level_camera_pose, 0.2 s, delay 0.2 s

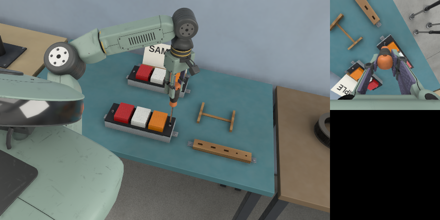R 97 668 783, 0 100 0, -79 0 -61, 31. Base. Camera 894, 7 70 71, 100 -10 0
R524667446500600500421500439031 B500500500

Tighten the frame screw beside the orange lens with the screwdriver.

R524667445500600500507500400000
